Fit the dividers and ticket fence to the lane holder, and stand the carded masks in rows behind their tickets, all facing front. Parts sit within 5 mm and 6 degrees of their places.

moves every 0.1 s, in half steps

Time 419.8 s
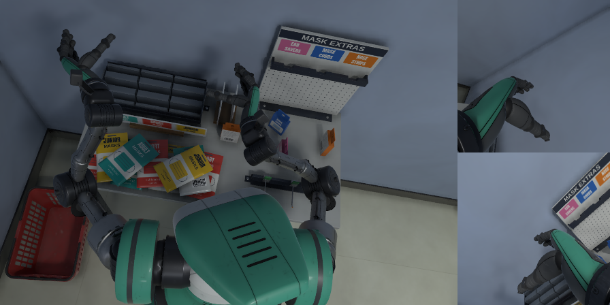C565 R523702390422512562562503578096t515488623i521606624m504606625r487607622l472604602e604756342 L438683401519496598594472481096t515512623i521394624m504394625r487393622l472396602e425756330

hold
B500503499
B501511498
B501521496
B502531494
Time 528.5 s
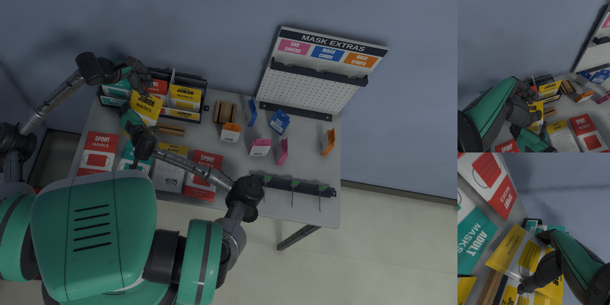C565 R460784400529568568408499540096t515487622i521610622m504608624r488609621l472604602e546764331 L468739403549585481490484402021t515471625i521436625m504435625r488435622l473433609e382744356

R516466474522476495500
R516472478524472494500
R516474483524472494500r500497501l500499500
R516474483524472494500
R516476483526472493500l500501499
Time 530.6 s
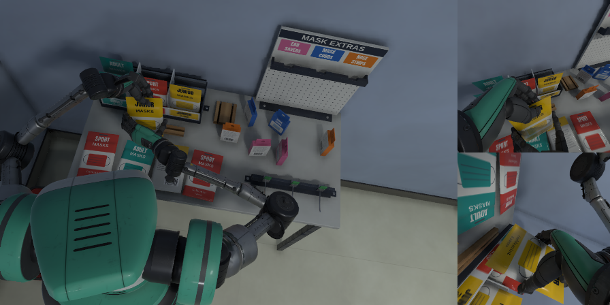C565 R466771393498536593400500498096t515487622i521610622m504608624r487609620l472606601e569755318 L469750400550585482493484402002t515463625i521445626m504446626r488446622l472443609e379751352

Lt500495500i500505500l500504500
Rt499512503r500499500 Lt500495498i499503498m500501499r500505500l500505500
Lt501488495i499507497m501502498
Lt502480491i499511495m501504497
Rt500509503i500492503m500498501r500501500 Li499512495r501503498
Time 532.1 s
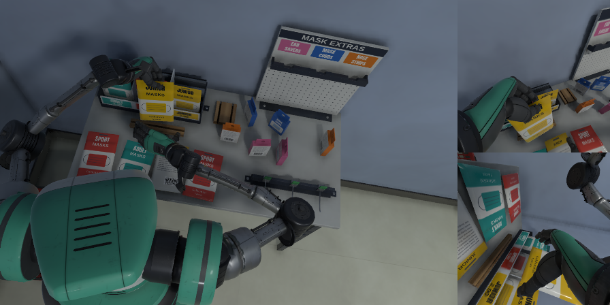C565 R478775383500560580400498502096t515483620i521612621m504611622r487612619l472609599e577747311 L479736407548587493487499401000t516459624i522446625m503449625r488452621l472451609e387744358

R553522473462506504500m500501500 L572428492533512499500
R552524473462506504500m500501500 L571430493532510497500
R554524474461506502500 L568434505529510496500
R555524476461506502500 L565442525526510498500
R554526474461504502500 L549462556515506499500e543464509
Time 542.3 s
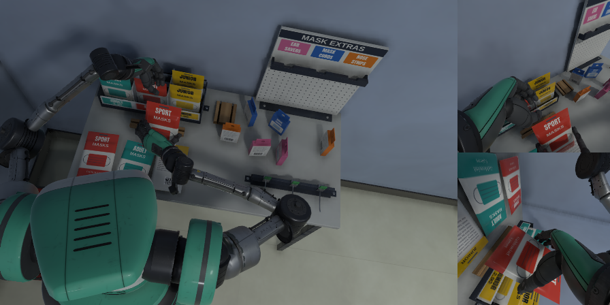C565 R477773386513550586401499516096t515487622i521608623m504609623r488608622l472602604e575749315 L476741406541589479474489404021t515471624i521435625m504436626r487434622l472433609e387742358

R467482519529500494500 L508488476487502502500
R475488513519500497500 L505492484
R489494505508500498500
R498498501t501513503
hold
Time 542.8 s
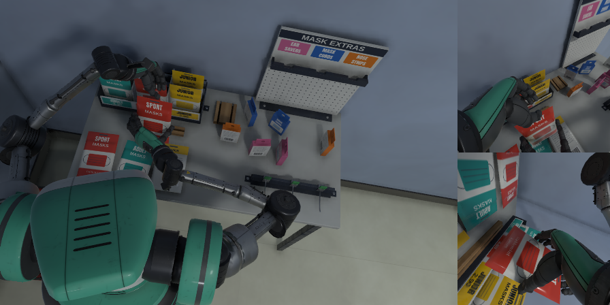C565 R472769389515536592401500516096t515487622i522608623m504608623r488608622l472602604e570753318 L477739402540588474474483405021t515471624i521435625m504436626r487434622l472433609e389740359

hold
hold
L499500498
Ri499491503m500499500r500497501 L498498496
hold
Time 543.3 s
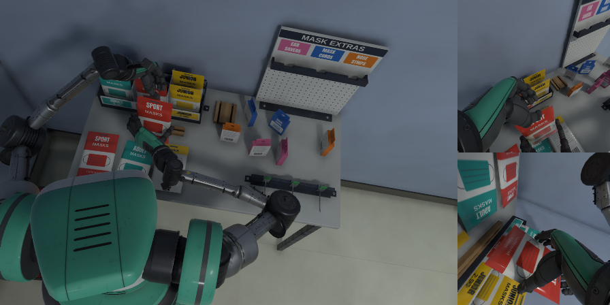C565 R472769389514537592401500515096t516487623i521608623m504609623r488608622l472602604e570753318 L477739402540588473474483405021t515471624i521435625m504436626r487434622l472433609e389740359

hold
hold
L502512495496500502500t500499500i500501500m500501500r500502500l500501500
L502526490494500505500t500494499i500504499m500502499r500507500l500506500
L500534487t500496500i500505500m500506500r500505500
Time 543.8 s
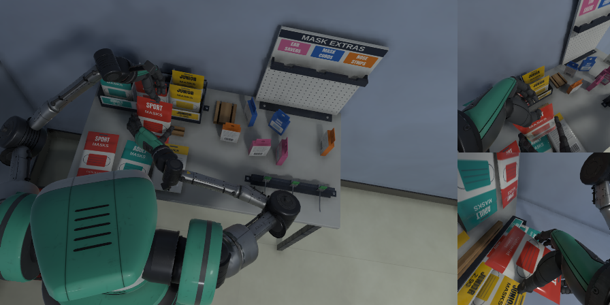C565 R472769389514537592401500515096t516487623i521608623m504609623r487608622l472602604e570753318 L477743400538588471474480406015t515468624i521438625m504437625r487439622l472437610e389741359

L498534487t500496500i500504500r500505500l500506500
L498534487i500504500m500505500r500505500l500506500
L496530488t500497500i500505500m500506499r500505500l500506500
L498520492t500497500m500505500r500506500l500506500
L500508496t500496500i500505500m500505500r500505500
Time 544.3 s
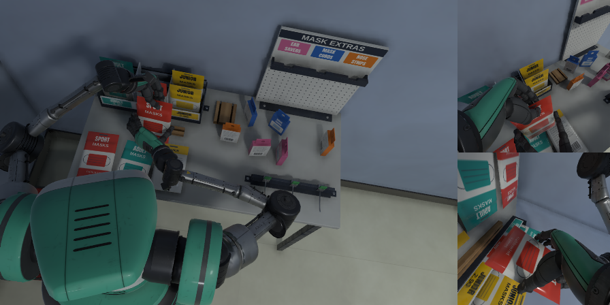C565 R472769389514537592401500515096t516487623i521608623m504609623r487608622l472602604e570753318 L477750398538588471474480405003t515464624i521444625m504446625r487447622l472446610e386746357

Lt500496500i500505500m500504500
Rt499513503 L500500500t500496500i500505500
Lt500496499i500502499m500501499r500504500l501503500
Lt501488496i500506497m500502499
Rt498510502i500493502r500498500 Lt502481492i499510495m500504497
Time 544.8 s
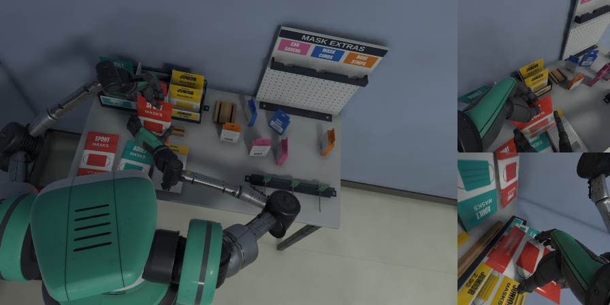C565 R472769389514537592401500516096t515487622i521608623m504609623r487608622l472602604e570753318 L477750398538588471474480406000t516461624i521447625m504449625r487451622l473449610e386746357

R500496500t500503501i500498501m500499500r500499500 L500498500t502481491i499511495m500505497r501504498
Rt501500500i500501500m500501500r500501500 L500496500t502481492i499512495m500506497l500501500
R500494500t501499500i500501499m500502499r500502499l500501499 L500494500r501504498
R500494496t500499500i500503498m500503499r500502499l500502499 L501492502
R501496484496500500500t500498500i500506497m500503498r500503498l500503498 L504486521t501481492m501505498
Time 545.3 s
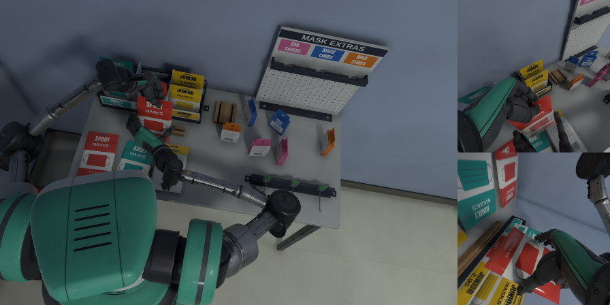C565 R472768388514537592401500515096t516485622i521608623m504611622r487610620l472604602e570753318 L477749398538588471474480406000t516460624i521447625m503450624r487453622l473451610e386746357

R501498472487500502500t500496498i500510494m500505496r500505497l500506496 L502476539503500501500
R508508471475500504500t500495497i500508496m500504498r500502498l500504497 L492454540514498497500
R512518476467498506500t500497498i500504498m500501500e516470496 L482434530527498495500
R514522479462498506500t499500499i500501499m500498502 L471422517535498493500
R515522481462500504500m500497502l499504498 L467420510537496492500
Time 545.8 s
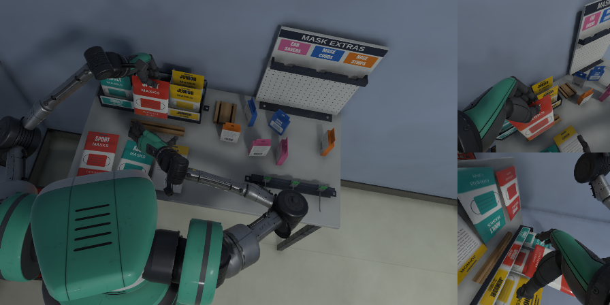C565 R475773381512560579401500514096t515481620i521611622m504614621r487612618l473606601e573748317 L473734407541591490475501403000t516460624i521447625m504450625r488453621l473451610e386740358

R516522483462500504500 L469422509538498491500
R517524485461500507500l499504497 L471426517537498492500e467482492
R516524483461498507500l500501499 L480442549527498495500
R516524483462498506500 L493462582514498497500
R517526485462500506500 L507484602504500498500
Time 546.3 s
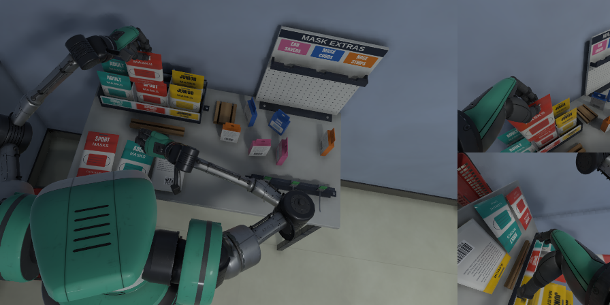C565 R479781375508584553401501513096t515482619i521610622m504612622r487612618l472609599e576743315 L468718422545588512477525406000t516460624i521447625m504450625r488453621l473451610e382735358

R515526486461500507500 L513504604496500500500
R515526486461500507500 L512534584491500500500
R516526483462500504500 L509562556489498501500
R516526483462498504500 L506572533487498502500
R514526484462498506500 L503564519489500501500
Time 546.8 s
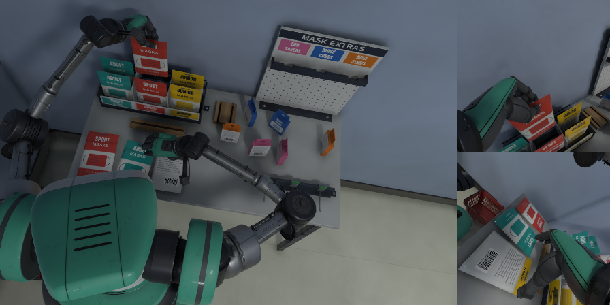C565 R483788370503598520401500512096t515482619i521610622m504612622r487612618l472609599e577742315 L470731438544590503477515404000t516460624i521447625m504450625r488453621l473451610e392734361

R516528483461500507500 L502538508
R514532484462500506500
R511542487472500503500 L499500498
R507550492483500502500
R503534496 Lt500481492i499513494r500502499
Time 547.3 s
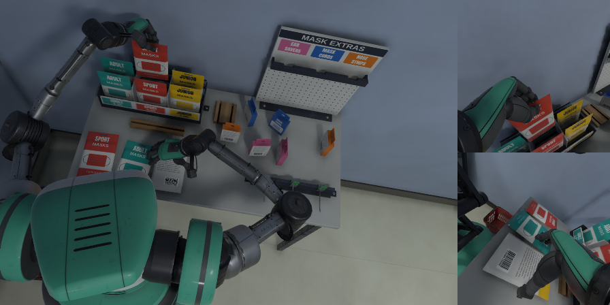C565 R486799366499600495401500512096t515482619i521610622m504612622r487612618l472609599e575746315 L470734439544590503477514404000t516460624i521447625m504450625r488453621l473451610e392736361

R502512499497500499500
hold
hold
R504512498 L501524502498502501500
R508528498500498500500 L502552504
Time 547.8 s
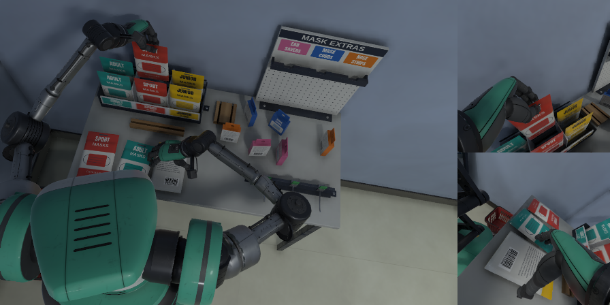C565 R486801365499600494401500512096t515482619i521610622m504612622r487612618l472609599e575747315 L470738439544590501476513404000t516460624i522447625m504450625r487453621l473451610e392737361

R511534499e502504495 L502568504e488530490
R506532499 L501570502500502500500e486530489
R504530498 L500558500
R501528497 L500546500
R502520499 L500538500
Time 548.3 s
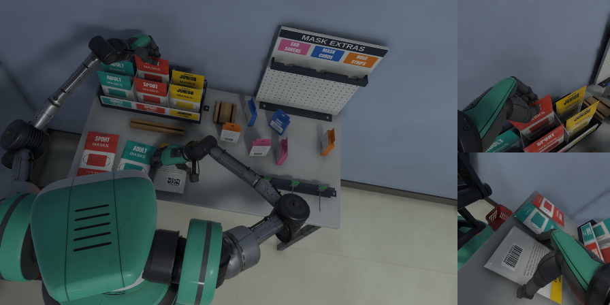C565 R488809365499600495401499511096t515482619i521610622m505612621r487612618l472609599e575749314 L470753439544590501475513404000t516460624i522447625m504450625r487453621l473451610e389745358

R502516499t500502502i500493503m499498502r500498501l500497502 L500540500
R500512500t500507504i500487503m499492504r500493503l500493505 L499544503
R500508500t500512504i500486502m499490504r500489503l500490506 L497544504
R502508499t500501500i501500500m499489503r500490502l500492505 L499536503
Rm499489503r500490501l500494503 L501524502
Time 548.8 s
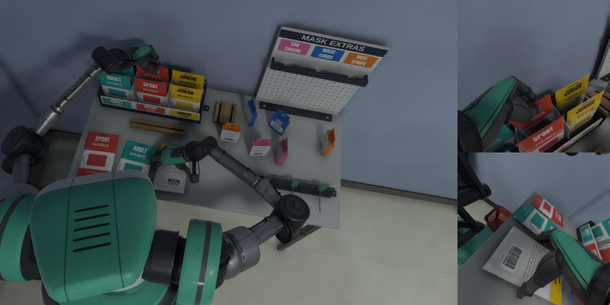C565 R487808365497600495401498511096t515481620i521605624m505609623r487603621l472599605e575749314 L470764439544590501475513404000t516460624i522447625m504450625r487453621l473451610e389750356

Ri500502500r500499501 L501510502
R506512499i500502499m499490502l500494503
R504514500m500489502
R504516500l500496502
R506516499499500494500m500490502r501500500
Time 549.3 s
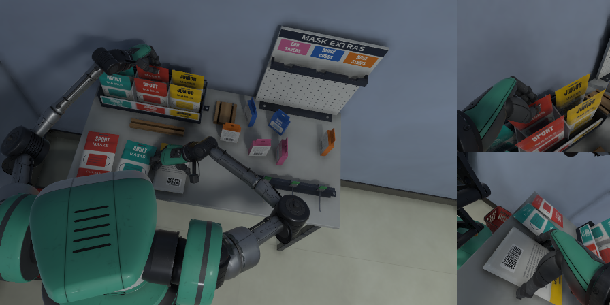C565 R487809365496600496401497511096t516481620i521605624m505609623r487604622l472592608e575749314 L470764439544590501475514404000t516460624i522447625m504450625r487453621l473451610e389750356

hold
hold
R506512499
R506510499495500491500t500508502i500496501m499501500r500499500l500510495
Rt500516505i500492503m500498501r500498501
Rt500523505i499487503m500495501r500496501
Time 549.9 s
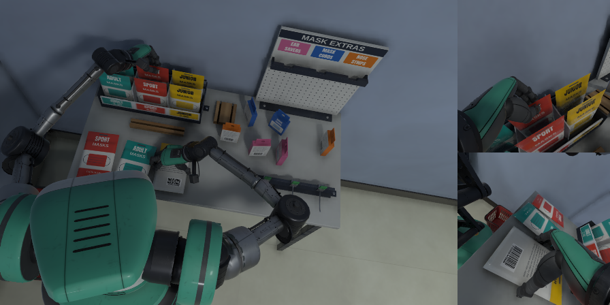C565 R487809365498600496401498510096t516483620i521605624m504610622r488604621l473596606e575749314 L470764439544590501475514404000t516460624i522447625m504450625r487453621l473451610e389750356

Rt500523505i499486504m500493502
Rm500492502
Rt499520504i500484504
Rr500494501 Lt499481492i498514494m500504498r501503499
Rt499517503i500486504m500493502 Lt499486495i498510496m500503499
R504506498t499515503i500487504m499494502 L503506501t500495499i499503499m500501500r500501500
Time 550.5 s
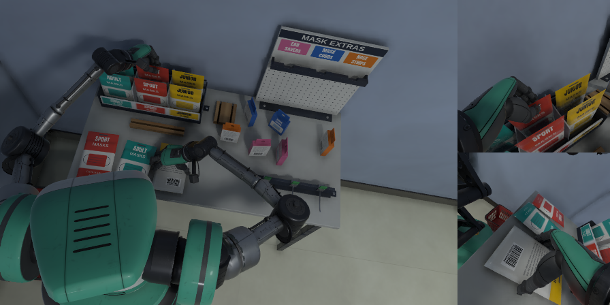C565 R487808365498600496401499510096t516486622i521607624m505611622r487606621l473598606e575749314 L470764439544590501475514404000t516461624i521447625m504450625r487453622l473451610e389750356

R502502499t499513503i500488504 L501508502t500501500i500499500m500499500r500499500
R503498501t498511502m500493502 L500506500t500501500i501499500m500499500r500498500l500498500
R503492501t498511502 Lt500501500i501498500m500498500r500497500l500497500
R502474499t498510502m500496501 L502498499t500502500i500498500m500497500r500497500l500496500
R500452500502498499500m500499500 L502490499t500506500i500494500m500493500r500493500l500493500
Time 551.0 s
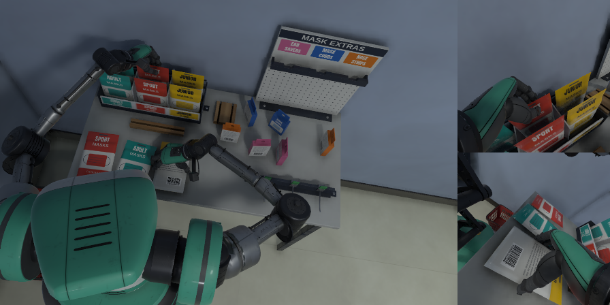C565 R488805365500600495401501510096t516486622i521607624m504607624r487606621l473598606e575748314 L470765440544590501475513404003t516464624i522444625m504446625r487449622l473447610e388751356

R500438500507492505500t497509502i500487504 L500466500t499509500i499491500m500488500r500486500l499487500
R502440499514486509500 L499444498t499506500l500488500
R504454498518480513500m500499500 L500424496500502500500r500491500l500491500
R504468498521476514500t498509502 L502420490500506500500
R504474498522476516500i500489503m500501500 L503442476501518497500t500501500
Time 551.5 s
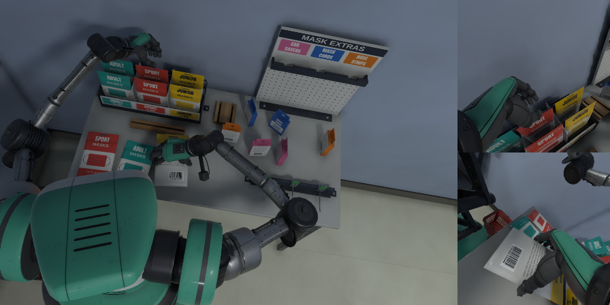C565 R488792366489599509401490493096t515484622i521605624m504607624r487605621l473598605e578744311 L470748438544590500472514405020t515471624i521435625m504435625r487435622l473433610e390744358

R503476501522476516500e511492483 L503470458502532495500
R503478501522476516500 L503486449504538494500e476506492
R503478501522476516500t501514503i500496499m500494502r500498500l499500500 L505488448504538494500
R503478501522476516500t501512503i500498499m500493502l499498501 L507488447502538495500
R504482500518480513500t501505500i500508497m500499501r500497499l499495502 L505490457502532495500
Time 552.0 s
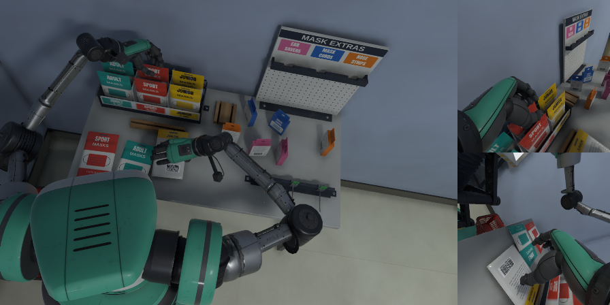C565 R488785366470592524408479468079t515502626i521590627m504602625r487600622l473595607e581744306 L472743424547587487443519420021t515471624i521435625m504435625r487434622l473433610e386745357

Rt500499499i500504498m500497500r500491500l500495502 L502494479
R500498500i500501499m500492500r500495500
Rt500502499i500496500m500488500r500495500
R500500500500500500500i500495500m500495500r500497500 L500500500500500500500
Rt500503500m500495500r500497500
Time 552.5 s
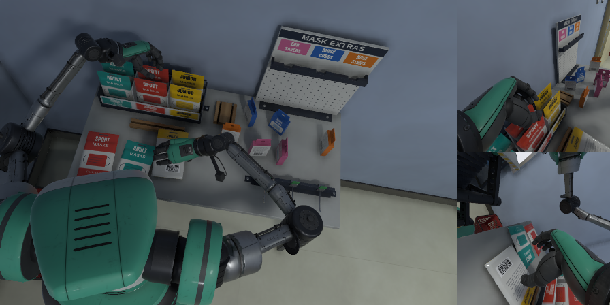C565 R488785366468591526409478465074t515503624i521591626m504593625r488591622l473590609e581744305 L472743423547587486440520422021t515471624i521435625m504435625r487434622l473433610e385746357

Rt500504500i500498500m500498500
Rt500501500
Rt500497500i500502500m500501500r500502500l499504499
R498504505496504497500t500491500i500508500m500507500r500508500l499507497 L500498491499508498500
R497512511492512493500t500487500i500510501m500512500r500510500l499510495 L502494479500516496500
R493520517487518489500t500484497i500515497m500516498r500513499l499513493 L503490467502524495500
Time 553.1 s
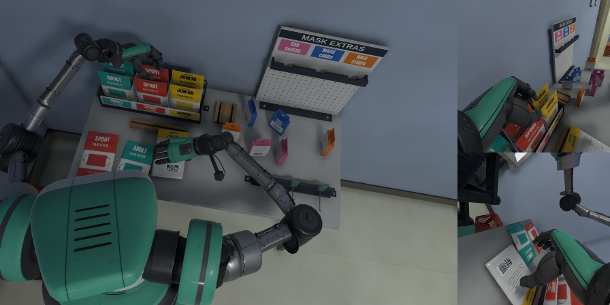C565 R488786368471593524407479470087t515496625i521598626m504598626r487597622l472596606e581744306 L472742421548586483436520426021t515471624i521435625m504435625r487434622l473433610e385747356

R491524522484522486500t500486495i500514495m500514497r500515497l499513492 L505488457502532495500
R492526524482524482500t500491496l500509495 L506488450501536493500
R493526526482526482500 L506488450503538492500
R491528527483526484500t502498499 L506488450504538494500
R491528527483524484500t501499500 L506488450502536495500
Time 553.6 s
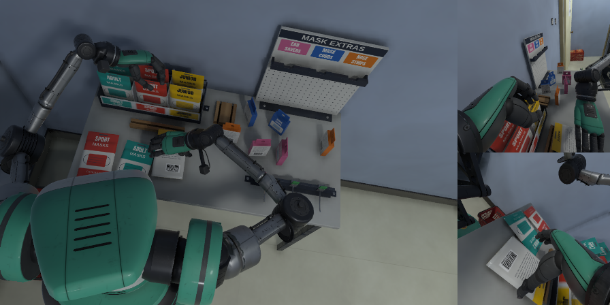C565 R486794374490599512401491494096t515482620i521612621m504612623r487612619l472610599e576745315 L474739407545584470418527450021t515471624i521435625m504435625r487434622l473433610e387749356

R493522522484520486500 L507488449502536495500
R495518516487516489500t500501500 L508488451502538495500
R498510510495510494500t499501500 L507488452502538495500
R499504503499504498500t499500500 L507486449502536495500
R500500500 L507486449502536495500
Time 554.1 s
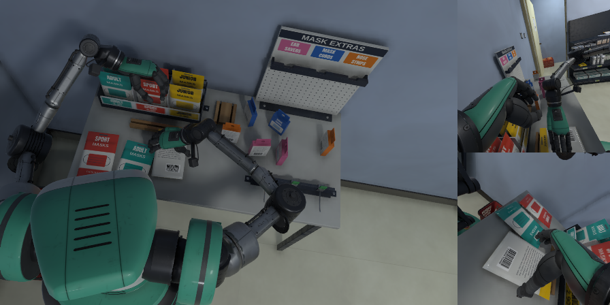C565 R486798378500600503400500507096t515482620i521612621m504612623r487612619l472610599e571746321 L475736393538583458407533481021t515471624i521435625m504435625r487434622l473433610e391749357

L507486449501536493500
L507488449501536493500
L507488449502536495500
L507486449502538495500
L507486449502536495500
